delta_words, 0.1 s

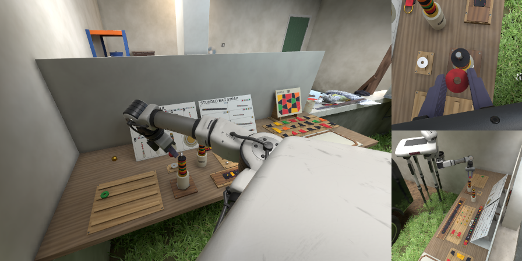R -94 386 495, 35 89 30, 65 0 -76, 31. Base. Head -51 30. Camera 1391, 0 50 87, 100 0 0

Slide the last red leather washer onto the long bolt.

R right 12 up 7 near 1 tipaway 0 close 5 B500500500
